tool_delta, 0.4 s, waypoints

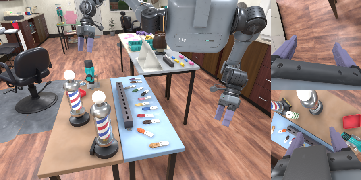R -280 255 900, -15 93 -33, -79 9 61, 70. L 395 523 611, -28 88 -37, 14 42 89, 94. Camera 641, -1 50 87, 100 2 0

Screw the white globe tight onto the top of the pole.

R499500499500500499500 L501500500500500500500
